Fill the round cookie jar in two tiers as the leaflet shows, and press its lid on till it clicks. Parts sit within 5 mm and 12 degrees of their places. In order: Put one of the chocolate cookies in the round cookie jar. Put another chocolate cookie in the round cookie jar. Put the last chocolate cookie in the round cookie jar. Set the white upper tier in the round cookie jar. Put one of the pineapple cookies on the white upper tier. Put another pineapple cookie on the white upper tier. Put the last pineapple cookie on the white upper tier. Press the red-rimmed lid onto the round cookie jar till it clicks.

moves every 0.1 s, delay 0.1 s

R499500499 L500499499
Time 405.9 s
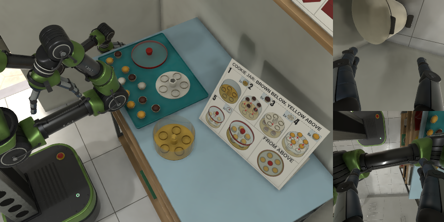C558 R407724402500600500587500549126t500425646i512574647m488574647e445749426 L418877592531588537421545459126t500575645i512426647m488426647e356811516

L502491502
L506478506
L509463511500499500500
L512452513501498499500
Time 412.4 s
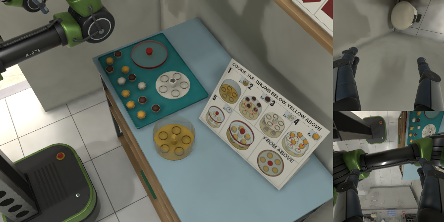C558 R407636403500600500587500549126t500425646i512574647m488574647e445662426 L424767599531587538422546458126t500575645i512426647m488426647e362715521

B501492495
B502482488
B503470481
B504459474
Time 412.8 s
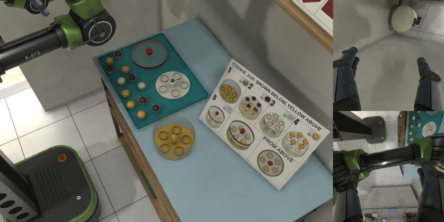C558 R409636398500600499588500547126t500425646i512574647m488574647e447662421 L431767593532587536421546459126t500575645i512426647m488426647e366715518

B504450468
B504443464
B505438460
L497498500 B505435458
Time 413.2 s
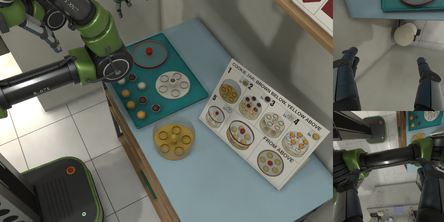C558 R421637368500600500593500538126t500425646i512574647m488574647e460662392 L462767561535587534417546468126t500575645i512426647m488426647e386716496

B504434458
R498499499 B504435458
B505439460
B505444464
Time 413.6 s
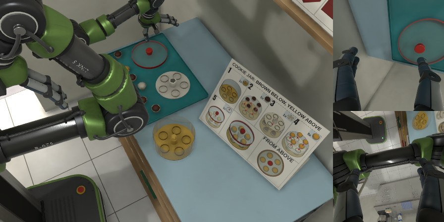C558 R429636333500600500597500526126t500425646i512574647m488574647e470661352 L494767519539587529414546478126t500575645i512426647m488426647e412715464

B504451469
B503460474
B503471480
B502483488
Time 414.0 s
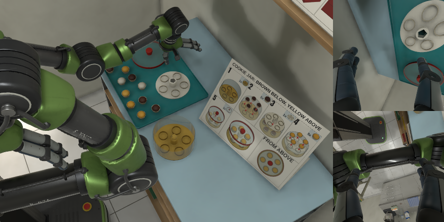C558 R433637305500600500599500517126t500425646i512574647m488574647e476661320 L514766486542587526412546486126t500575645i512426647m488426647e428715437

B501493495
hold
hold
hold
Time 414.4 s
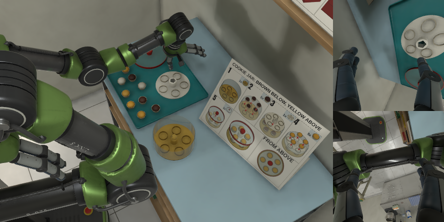C558 R433636303500600500599500516126t500425646i512574647m488574647e477661313 L517767482542587525412546487126t500575645i512426647m488426647e432715431

hold
hold
hold
hold
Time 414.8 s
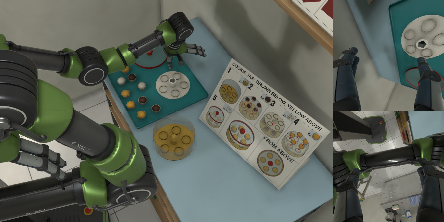C558 R433636303500600500599500516126t500425646i512574647m488574647e477661313 L517767481542587525412546488126t500575645i512426647m488426647e432715431

hold
hold
hold
hold
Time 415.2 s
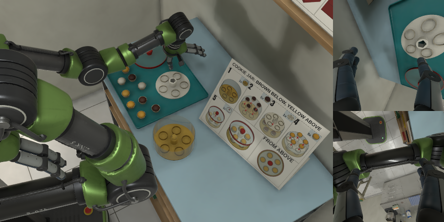C558 R433636303500600500599500516126t500425646i512574647m488574647e477661313 L517767482542587525412546487126t500575645i512426647m488426647e432715431

L497499499t500499500i500501500m500501500
L488500502502504501500t500491500i500509500m500509500
L476503507503508502500t500488500i500512500m500512500
L463504512505513504500t500489500i500511500m500511500
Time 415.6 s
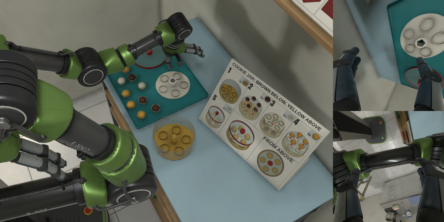C558 R433636303500600500599500516126t500425646i512574647m488574647e477661313 L515767482542587524411545490121t500570646i512432647m488432647e431716430

L452505515506516505500t500489500i500511500m500511500
L442504516507519506500t500489500i500511500m500511500
L435503516508520507500t500489500i500511500m500511500
L431501515508520509500t500489500i500511500m500511500
